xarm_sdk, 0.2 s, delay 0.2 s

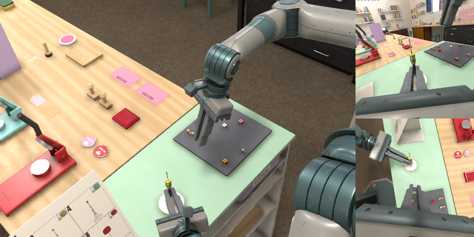R 495 101 988, 10 27 -96, 94 -34 0, 12. L 498 240 867, 81 -48 -34, -51 -86 -1, 9. Base. Camera -4 624 1833, 52 -46 -72, -73 -68 -8
right.set_servo_cartesian([495.2, 101.3, 988.1, -179.9, -16.9, 70.4])
right.set_gripper_position(83)
left.set_servo_cartesian([497.6, 239.9, 867.0, -178.0, -69.9, -32.5])
left.set_gripper_position(59)
base.move(0.0, 0.0, 0.0)

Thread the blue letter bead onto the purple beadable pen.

right.set_servo_cartesian([501.3, 211.5, 996.6, -179.7, -17.4, 87.0])
right.set_gripper_position(3)
left.set_servo_cartesian([497.6, 240.2, 865.8, -177.9, -69.7, -32.6])
left.set_gripper_position(2)
base.move(-0.2, 0.2, 0.0)
